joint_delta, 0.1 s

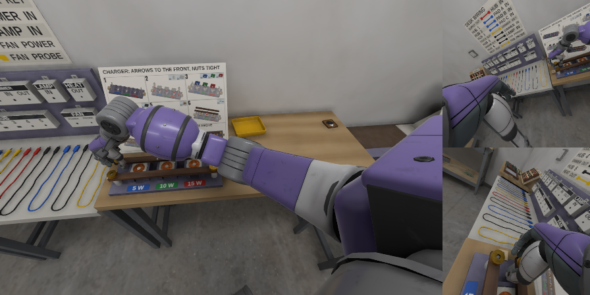R joints 75 5 -48 76 38 -70 4, 586 77 74, 0 0 -100, 73 68 1, 30, tips 18 26 124, 23 69 125, 7 72 126, -10 40 66. L joints 126 116 -46 138 112 -95 27, 240 360 378, 0 0 -100, -100 0 0, 96, tips 15 12 123, 21 -106 124, 4 -106 125, -13 -107 122. Torso joints 442. Base. Head -32 49. Camera 148 -41 503, 56 -35 -75, -53 -85 0

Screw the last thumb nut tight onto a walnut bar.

R515516519460531514454499t498499500i500499500m499497499r500500500 L499497504502500498505500 B500500500 E501499
